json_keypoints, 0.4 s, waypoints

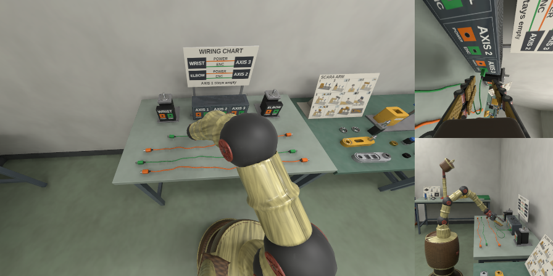R 665 242 101, 80 -51 -32, 31 -10 95, 42. Camera 48 215 702, 58 16 -80, 26 -96 0
{"arm": {"points": [569.4, 302.6, 139.4, 656.0, 244.8, 72.1, 675.0, 238.4, 130.8]}}

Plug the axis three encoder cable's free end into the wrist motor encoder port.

{"arm": {"points": [522.0, 339.6, 204.9, 590.9, 315.3, 104.8, 629.6, 307.3, 152.6]}}
